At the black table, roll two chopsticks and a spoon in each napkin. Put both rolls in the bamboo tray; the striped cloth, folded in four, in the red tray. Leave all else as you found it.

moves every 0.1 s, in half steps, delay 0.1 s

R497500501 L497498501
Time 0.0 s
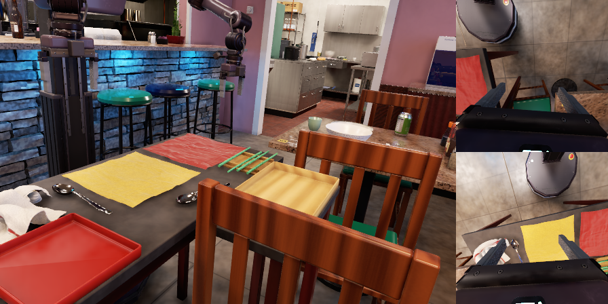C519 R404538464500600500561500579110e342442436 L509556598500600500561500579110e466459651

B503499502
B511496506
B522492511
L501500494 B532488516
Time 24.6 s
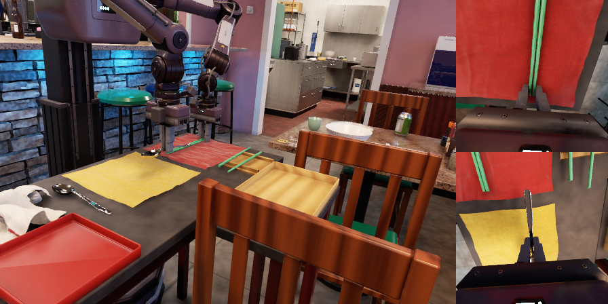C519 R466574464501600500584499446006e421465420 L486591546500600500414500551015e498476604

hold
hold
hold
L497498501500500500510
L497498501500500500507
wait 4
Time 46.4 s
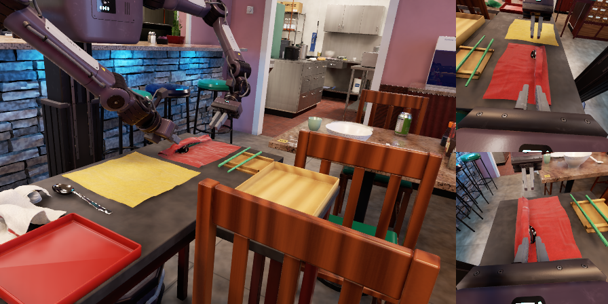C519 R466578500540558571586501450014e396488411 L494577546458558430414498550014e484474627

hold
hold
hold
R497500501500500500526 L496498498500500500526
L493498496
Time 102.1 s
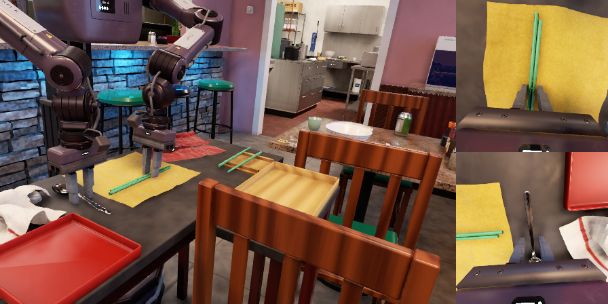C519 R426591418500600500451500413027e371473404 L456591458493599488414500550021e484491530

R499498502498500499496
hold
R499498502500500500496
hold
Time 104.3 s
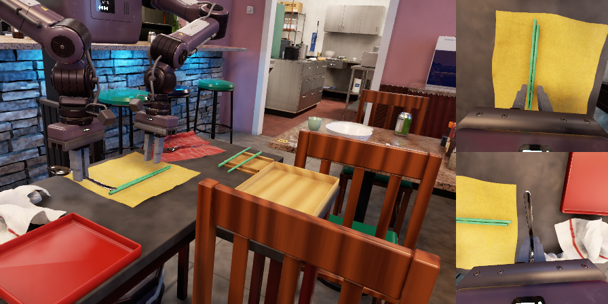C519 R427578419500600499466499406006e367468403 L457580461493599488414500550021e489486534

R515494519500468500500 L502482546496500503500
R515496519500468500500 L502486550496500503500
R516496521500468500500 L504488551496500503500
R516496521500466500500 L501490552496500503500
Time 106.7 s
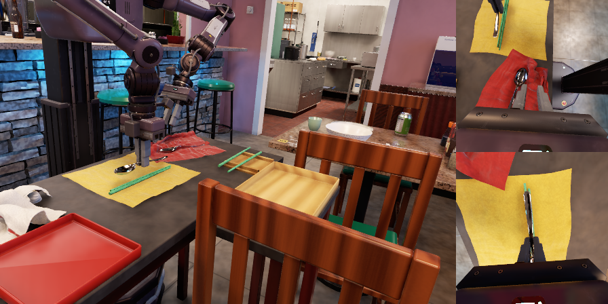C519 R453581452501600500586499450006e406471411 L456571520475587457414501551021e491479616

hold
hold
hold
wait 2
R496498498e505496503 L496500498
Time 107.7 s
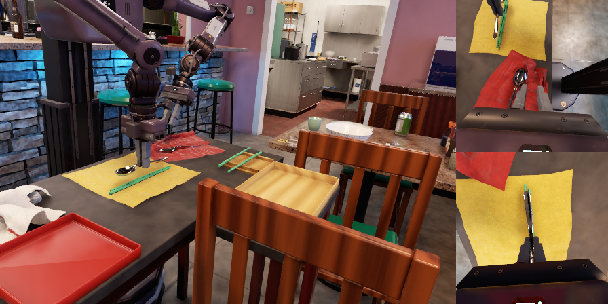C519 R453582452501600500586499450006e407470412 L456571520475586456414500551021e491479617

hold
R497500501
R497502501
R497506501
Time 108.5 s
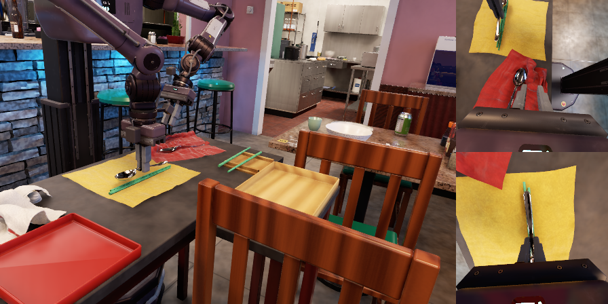C519 R453586452500600500586500450006e408472412 L456571520475586456414500551021e491479617

R497512501
R497508501
R498504499
hold
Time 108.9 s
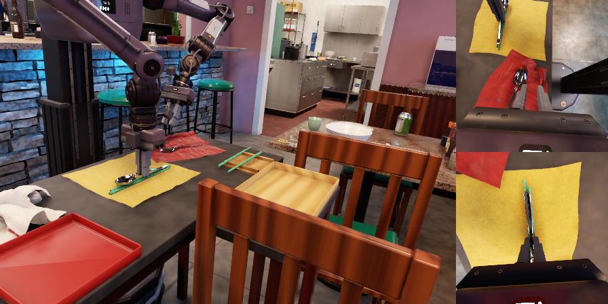C519 R453588452500600500586500450006e409474413 L456571520475586456414500551021e491479617

hold
R497498501500502500514
hold
hold
R498500499
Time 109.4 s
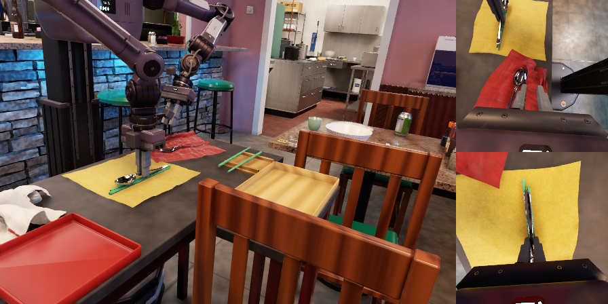C519 R453588452500600500586500449010e408474413 L456571520475586456414500551021e491479617

hold
hold
hold
R497494501500498500508 L498498499500500500515
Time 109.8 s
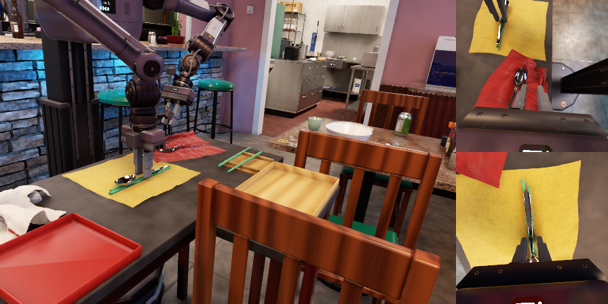C519 R453588452500600500586500449020e408474413 L456571520475586456414500551021e491479617

R497486501 L496500498
R499470502 L494500499
R500458504 L490500497497500501500
R501452512504500497500 L485500495495500502500
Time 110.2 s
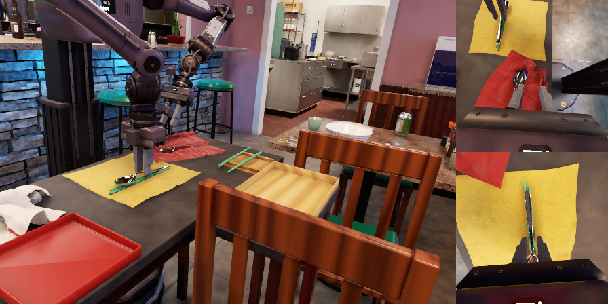C519 R453585452500600500586500450023e408472412 L456571520475586456414500551036e491480616

R505456522509500495500 L483502494494500504500
R507472539514500494500 L479502494494500504500
R509488554519500489500 L476504490493500505500
R509496563522500486500 L472506488491500505500
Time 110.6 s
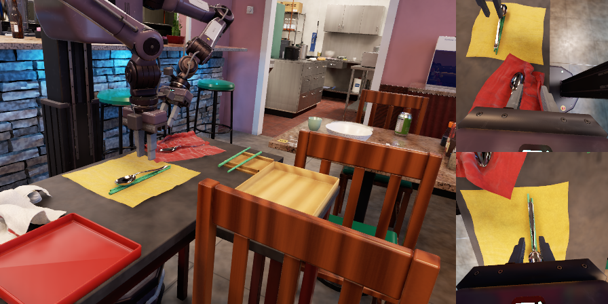C519 R454577457503600506586500450028e405469411 L452571518473584453414500551036e490481617

R512500566526500484500 L474508489491500505500e502508492
R514500567528500485500 L476510490491500505500
R512500566528500485500 L476512490491500505500
R512502566526500484500 L478514491494500504500
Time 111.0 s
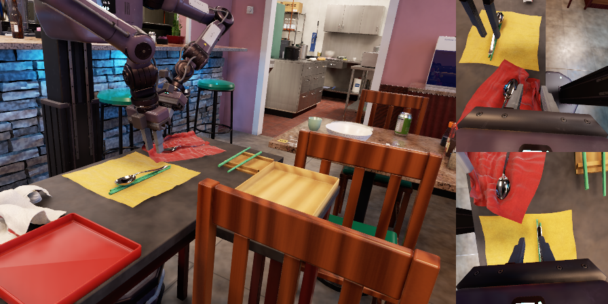C519 R457576472514596524586500450028e401473409 L447573516469579448414500551036e490483616

R511506563525500486500e493524501 L482516491494500504500
R511516559522500486500 L486516493
R509526554519500489500 L487512496496500503500
R508530546516500490500 L490508497496500503500
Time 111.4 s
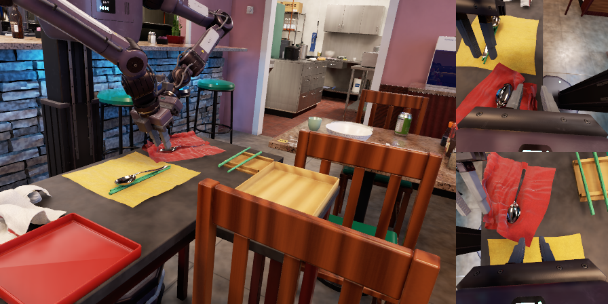C519 R461579487525587543586500450028e399481410 L443577514467576444414500551036e490487614

R508528538512500493500 L495506497
R503520526507500495500
R500510513504500497500 L496500500
R500504504
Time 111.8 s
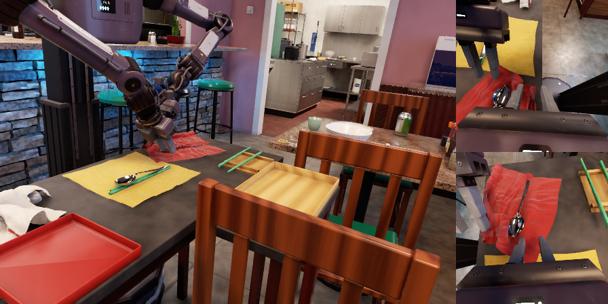C519 R462584494528582549586500450028e400486412 L442578513466575443414500551036e490488614

hold
hold
hold
L498500499498500499496
R497500501 L497504501
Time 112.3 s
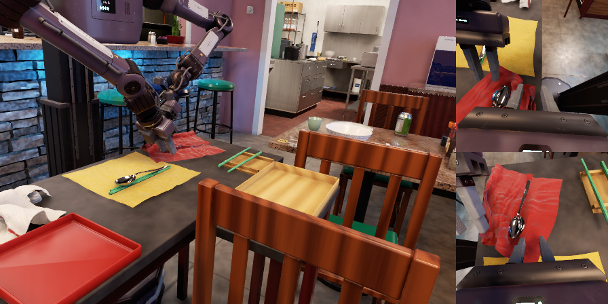C519 R462585494529582550586500450028e401487412 L442578513466575443414500551036e490488614

R497504501 L496510500
R497510501 L493514496
R496514500 L493520496
R496514500501500498500 L494524499499500502500
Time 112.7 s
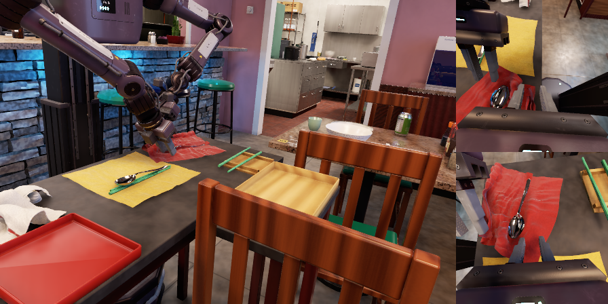C519 R462586495529582550586500450028e401488413 L441580513466574442414500551032e490490613

R497512501 L496522500
R498510499 L497518501
R499506502 L497512501500498500497
R499502502 L497506501
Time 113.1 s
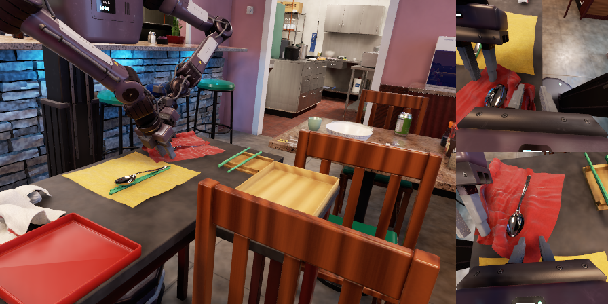C519 R462589494529582550586500450028e401489413 L440585513466574442414500551032e490492611

hold
hold
hold
hold
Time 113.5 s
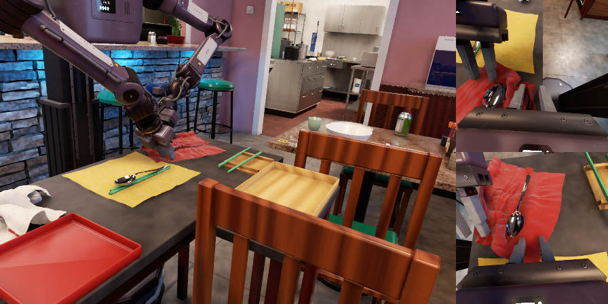C519 R462590495529582550586500450028e401490413 L440586513466574442413500550029e490493611

hold
L498496499501502498471
L498494499
L498494499
hold
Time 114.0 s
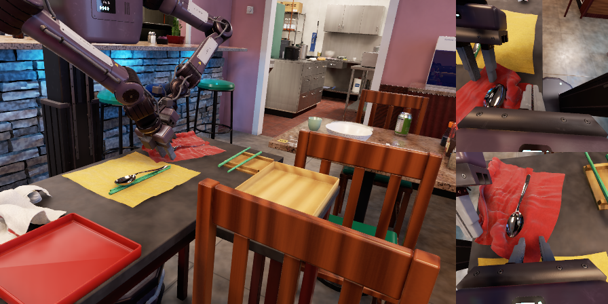C519 R462590495529582550586500450028e401490413 L440586513466574442414500551002e490493611

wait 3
R498500499
R498502499
R497504501
R497506501
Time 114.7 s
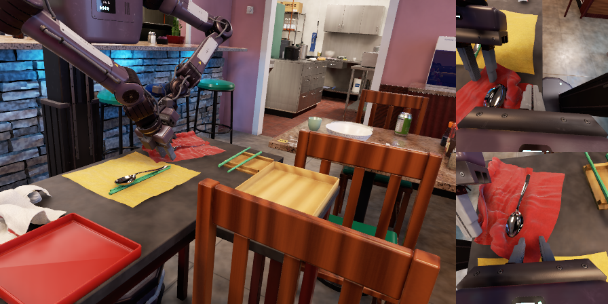C519 R462590495529581550586500450028e401490413 L440585513466574442414500551002e490492611

hold
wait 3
R497504501497502501494
hold
R497504501500500500500
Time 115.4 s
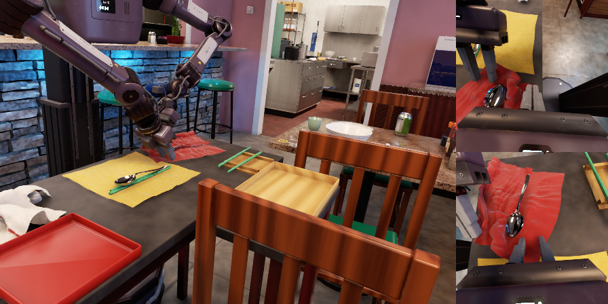C519 R462590495530582549586500449028e401490413 L440585513466574442414500551002e490492611

hold
hold
hold
hold
hold
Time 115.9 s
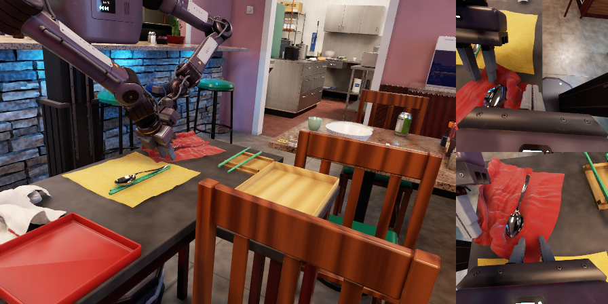C519 R462590495530581550586500449028e401490413 L440585513466574442414500551002e490492611

R496504498498500499494
hold
R498506499499500502494
hold
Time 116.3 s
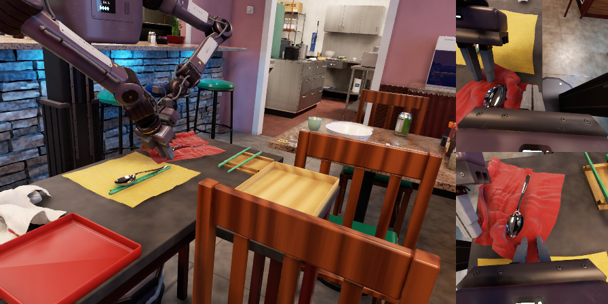C519 R462590495530581550586500449013e401490413 L440585513466574442414500551002e490492611

R496504498498500499496
hold
R496506498500500500497
hold
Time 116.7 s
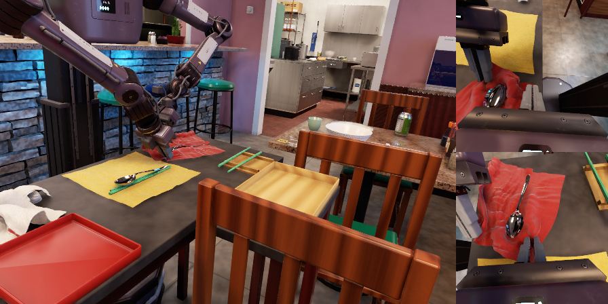C519 R462590495530581550586499449002e401490413 L440585513466574442414500551002e490492611

R496504498499500502497
hold
R498506499
R498506499498500499504
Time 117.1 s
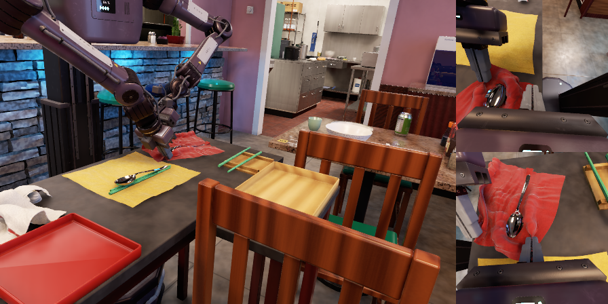C519 R462590495529581550586500449002e401490413 L440585513466574442414500551002e490492611

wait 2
R496504498
hold
R498506499499500502500
hold
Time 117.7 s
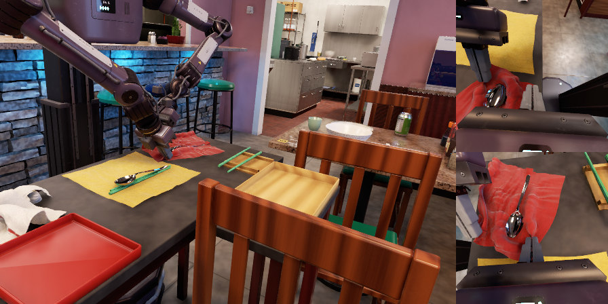C519 R462590495530581550586500449002e401490413 L440585513466574442414500551002e490492611

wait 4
R498504499
R498500499
R501494498
R503486499497500501500
R507484499 L496500500
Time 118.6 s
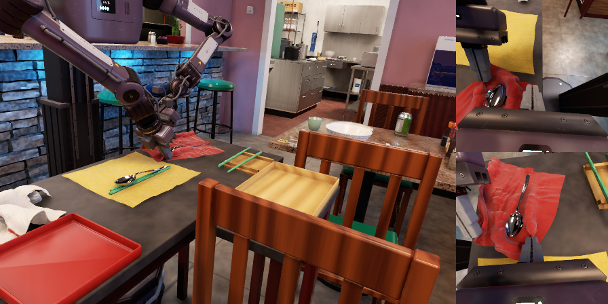C519 R463589495529582550586500449002e401490413 L440585513466574442414500551002e490492611

R511486501 L495500502
R518490500 L494500504
R522496500 L494500504
R524498501 L492502503
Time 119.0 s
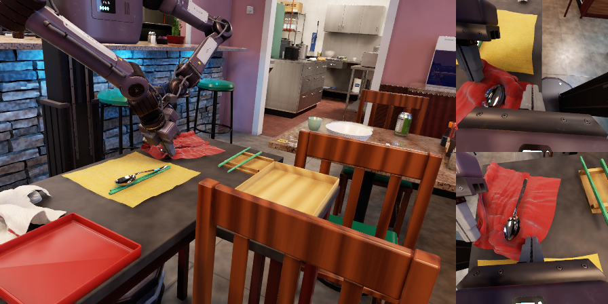C519 R465587494529582549586500449002e403488414 L440585513466574442414500551002e490493611

R525498499 L492502503
R522498500 L492502503
R522498500 L492502503
R521500502 L493502501
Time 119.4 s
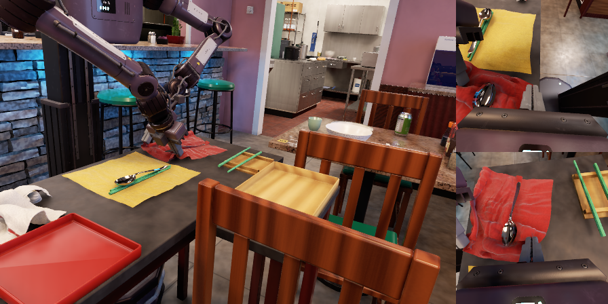C519 R471587494529582549586500450002e406488415 L438586514466574442414500551002e489493611

R523500503 L493502501
R525500503 L492502503
R525498503 L492502503500500500500
R524500501
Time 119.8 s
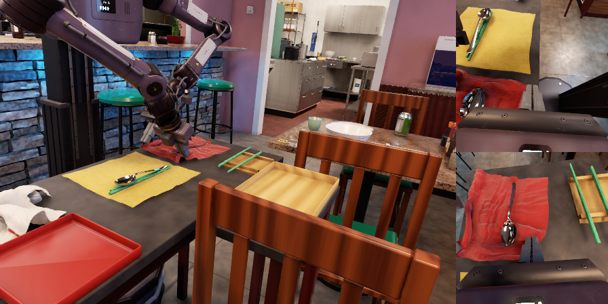C519 R476587495528582549587501450002e410489418 L438587513467574442414501551002e489494611

R522498500 L491500505
R517498497
R512498495
hold
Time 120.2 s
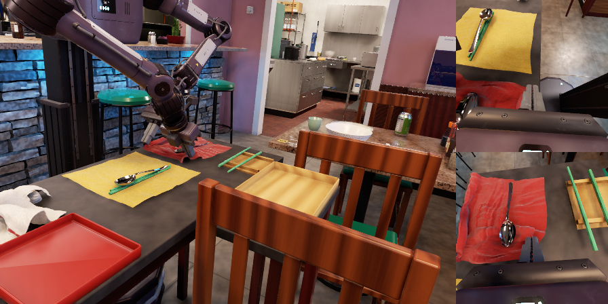C519 R480587496527582550587502450002e413489420 L438587513468574441413502550002e489494611

R507496495
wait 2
L487500505
R504498493 L487500503
R500498491 L490502497
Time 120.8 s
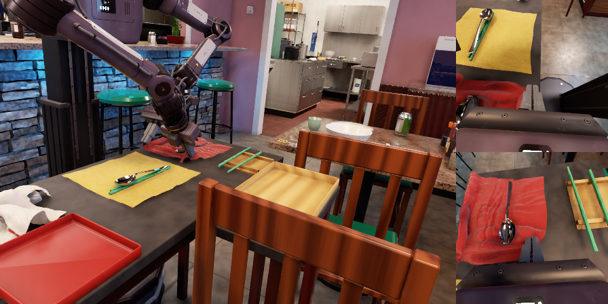C519 R480587496527582550587502450002e413489420 L438587513468574441413502550002e489494611

R495500488 L493502492
R492502485 L493502488
R491502482 L490504484
R493502483 L490504484
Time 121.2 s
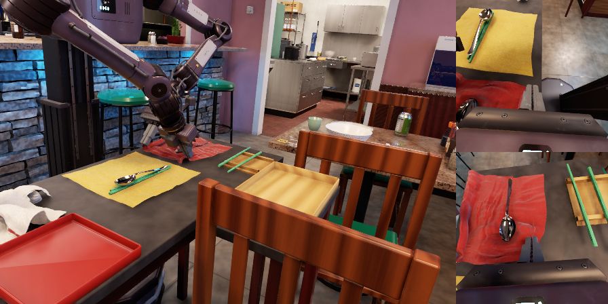C519 R478588494528582549586501450002e411489419 L438587511467574442414501550002e490495609

R495504484 L491504487
R495502487 L493502492
R497500492 L493502496
hold
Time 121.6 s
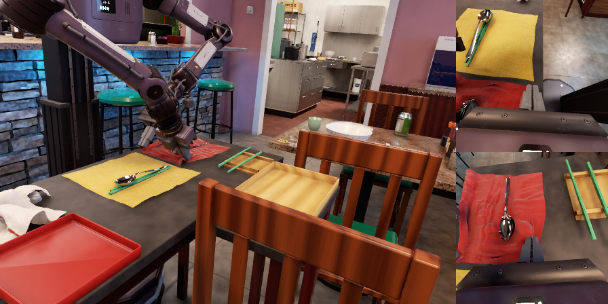C519 R477589492528582549586501450002e409489417 L437588508467574442414501551002e490497606

hold
hold
R499498497498502499514 L495498502500500500514
hold
R501498498
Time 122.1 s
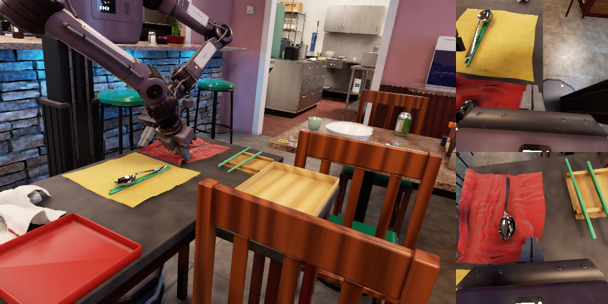C519 R477589492528583549586500449002e409489417 L437588508467574442414501550002e490497606

R501498498501500498500
hold
hold
hold
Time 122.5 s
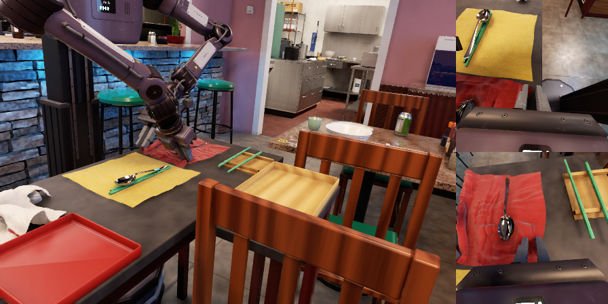C519 R477588491529582549586500449016e409489417 L437588508467574442414501551016e490497606

L500500500
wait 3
R497496501 L497494501
R498492499 L499486502
R497482496 L504468504503500499500
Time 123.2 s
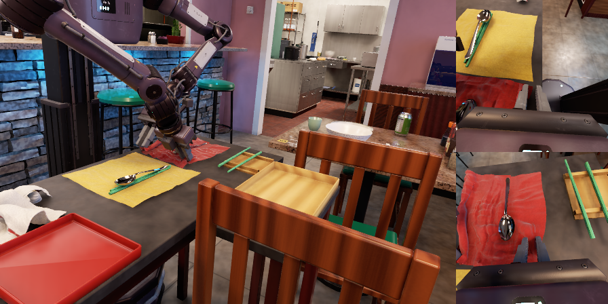C519 R477588491529582549586500449016e409489417 L437588508467574442414501551016e490497606

R496472496 L511456505
R494464490 L526456506506500496500
R494462481 L543462508512500493500e518460500
R492466471 L556468508515500492500
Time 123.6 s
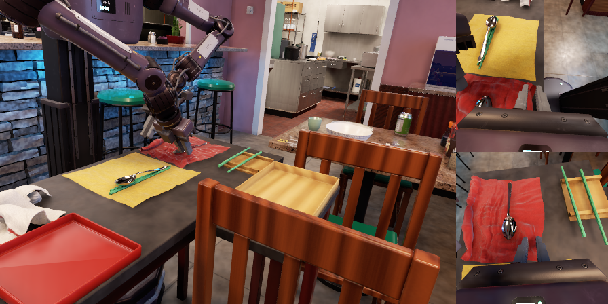C519 R476582490529582549586500449016e407486415 L442579509468577445414501550016e491492609

R491472460497500501500 L564474507518502491500
R487478454 L565476508519502489500
R488480452 L565476508519500489500
R486482451 L566480506518500491500
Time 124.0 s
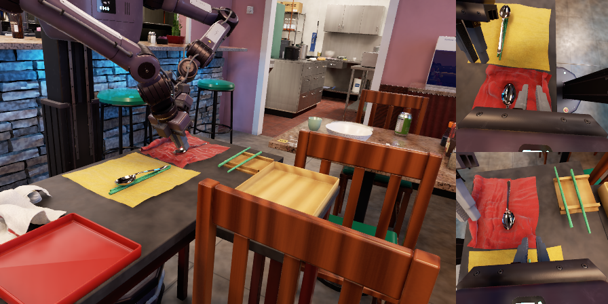C519 R474576481529583548586500449016e402481411 L456573511474586456414500551016e495483607

R486480451499498502500 L568484502518500491500
R486482451 L567490495519500489500
R489484450497500501500 L568498489519500489500
R486488451 L567504486519500489500
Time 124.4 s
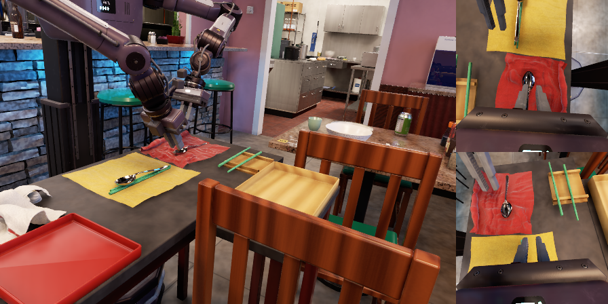C519 R472572469528584548586500450016e395476407 L471570511481593468414500551016e499479602

R485492450497500501500e479482492 L568504484517500488500
R483498449e483486494 L568504484516500490500
R483502449497500501500e485490495 L570504485518500491500
R481506448 L570504485519500489500
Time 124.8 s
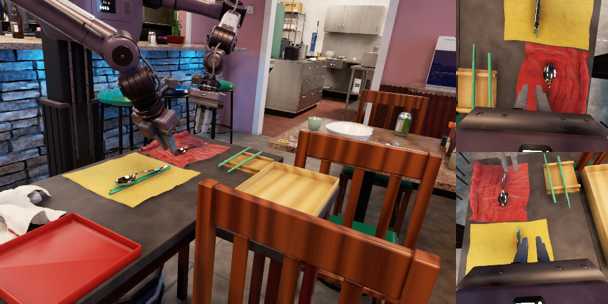C519 R469571458527584546586500449016e389473405 L487571507488597481414499551016e503476590

R480508450497500501500 L570504485517500488500
R481508448497500501500 L568506484516500490500e507484432
R482508451497500501500 L566506484516500490500e503488430
R482508451496500503500 L564508478511498492500
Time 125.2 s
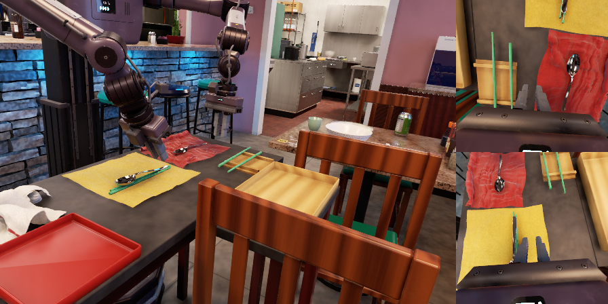C519 R465573446527585545586499449016e384471404 L503573503495600494414499551016e505474577

R482508455 L561514472507498495500
R486506462 L554516473506498496500
R488504470497500501500 L546514476504496497500
R491502482 L530508484
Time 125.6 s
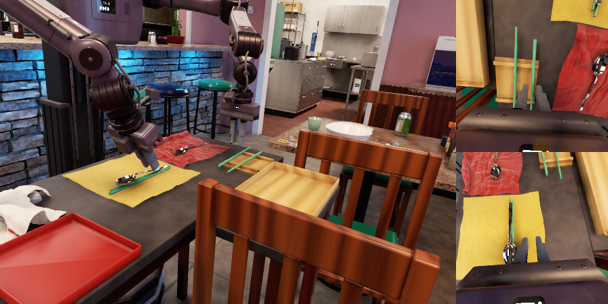C519 R461575436526586544586500449016e381471404 L516576497499600500413499549016e504474564

R495500493 L514504494
L504500500
L501498503501500498500
L499498502
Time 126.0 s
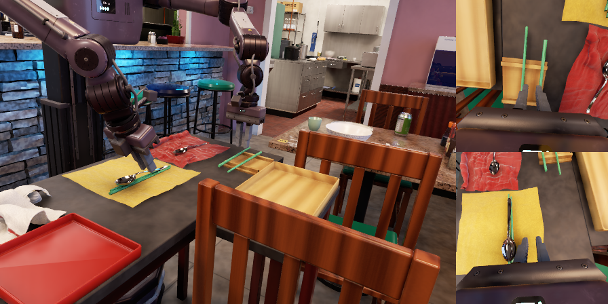C519 R461575434525587543586500450016e380471404 L519577495499600500412499548016e503475559

hold
hold
hold
R500498504
L499498506
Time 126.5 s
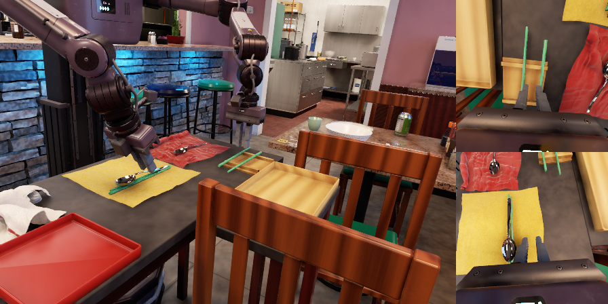C519 R461575434525587543586500449016e380471404 L519577494500600501412499548016e503475559

hold
hold
hold
L499500502500500500540
L499500502500500500540
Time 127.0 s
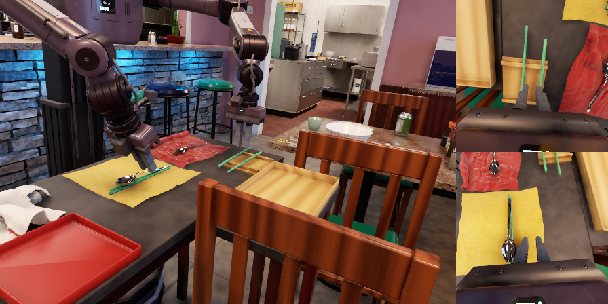C519 R461575435525587543586500449016e381471404 L519577495500600501412499548016e503475559

L498498504498500499540
L498498504498500499540
L499498502500500500540
L499498502500500500540
